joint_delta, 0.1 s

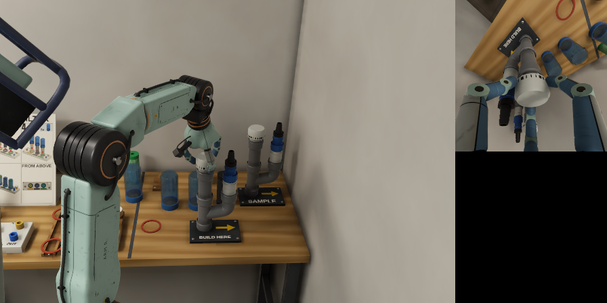R joints 10 -8 92 4 64 -49, 471 -62 256, 33 -3 -94, 74 63 24, 52, tips 0 -34 146, 31 18 147, -28 16 147. Torso joints 85. Base. Camera -528 -415 896, 83 24 -50, 30 -95 4

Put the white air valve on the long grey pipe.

R500501501500500500507t500496500i504502500m496502500 B500500500
